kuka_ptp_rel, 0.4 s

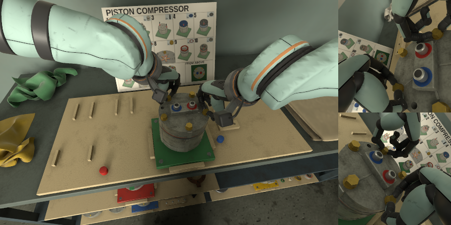R joints 121 73 -91 136 92 -72 95, 447 -100 161, 0 0 -100, 92 40 0, 3, tips 15 27 90, 16 48 91, 5 37 58. L joints 128 53 -99 115 95 -54 72, 494 -6 161, 0 1 -100, -77 64 1, 3, tips 14 -27 91, 16 -49 91, 5 -37 55. Torso joints 155. Base. Head -1 37. Camera 205 -3 460, 63 -1 -78, -2 -100 0

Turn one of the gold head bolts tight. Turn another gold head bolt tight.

R: PTP_REL {A1 16.19, A2 -17.32, A3 -13.11, A4 -5.01, A5 20.28, A6 -24.06, A7 58.22}
R: GRIP(0.0)
R: SET_middle({middle_x 0.0, middle_y 0.0, middle_z -1.5})
L: PTP_REL {A1 -17.20, A2 -1.55, A3 18.21, A4 -15.21, A5 37.74, A6 -9.14, A7 -74.86}
L: GRIP(0.0)
L: SET_middle({middle_x 0.0, middle_y -1.0, middle_z -1.9})
